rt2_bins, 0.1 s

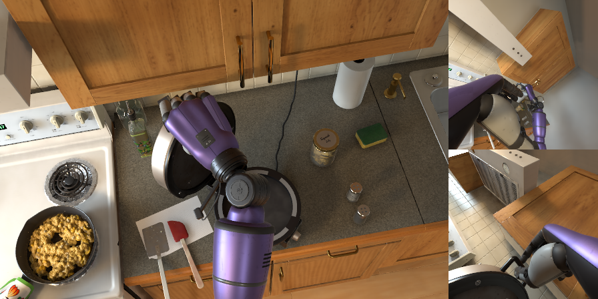R 1093 -480 445, 80 20 -57, 45 43 78, 0, tips 28 67 217, 28 109 217, 10 70 112, -17 67 103, -36 68 94. L 582 14 671, -24 -96 -17, -97 23 4, 168, tips 26 18 216, 37 -182 218, 7 -183 219, -22 -184 213, -49 -181 180. Camera 359 -567 1533, 48 -2 -88, -16 -98 -7

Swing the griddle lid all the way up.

0 125 127 129 128 128 128 253 127 127 128 128 128 128 128 128 128 128 128 128 128 128 128 128 128 128 128 128 128 0 128 128 128 128 128 128 128 128 128 128 128 128 128 128 128
